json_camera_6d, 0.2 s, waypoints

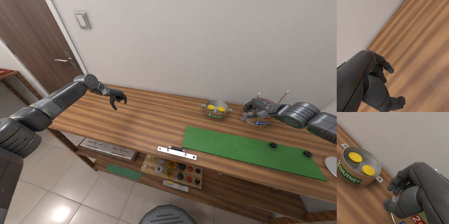R 423 8 604, -2 46 89, -4 -89 46, 18, tips 15 30 124, 21 63 126, 4 63 125, -12 64 121, -28 66 109. L -294 -42 691, -1 73 68, -57 55 -60, 35, tips 15 -12 124, 15 -81 125, 6 -43 74, -10 -40 66, -21 -39 60. Base. Head -6 39. Camera 539, 1 -73 -68
{"right": {"position": [0.423, 0.008, 0.604], "rotation": [-0.999, 0.026, -0.035, -0.039, -0.890, 0.455], "gripper": 0.018, "thumb": [0.015, 0.030, 0.124], "index": [0.021, 0.063, 0.126], "middle": [0.004, 0.063, 0.125], "ring": [-0.012, 0.064, 0.121], "little": [-0.028, 0.066, 0.109]}, "left": {"position": [-0.294, -0.042, 0.691], "rotation": [0.819, 0.393, -0.417, -0.573, 0.554, -0.604], "gripper": 0.035, "thumb": [0.015, -0.012, 0.124], "index": [0.015, -0.081, 0.125], "middle": [0.006, -0.043, 0.074], "ring": [-0.010, -0.040, 0.066], "little": [-0.021, -0.039, 0.060]}, "base": [0.000, 0.000, 0.000], "head": [-0.102, 0.683]}

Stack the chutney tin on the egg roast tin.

{"right": {"position": [0.377, -0.004, 0.625], "rotation": [-0.998, -0.046, 0.041, 0.059, -0.900, 0.432], "gripper": 0.018, "thumb": [0.015, 0.030, 0.125], "index": [0.021, 0.064, 0.126], "middle": [0.004, 0.063, 0.125], "ring": [-0.012, 0.064, 0.121], "little": [-0.028, 0.066, 0.109]}, "left": {"position": [-0.295, -0.042, 0.690], "rotation": [0.819, 0.393, -0.417, -0.573, 0.555, -0.603], "gripper": 0.036, "thumb": [0.015, -0.012, 0.124], "index": [0.015, -0.082, 0.125], "middle": [0.006, -0.044, 0.074], "ring": [-0.010, -0.040, 0.066], "little": [-0.021, -0.039, 0.060]}, "base": [0.000, 0.000, 0.000], "head": [-0.103, 0.683]}
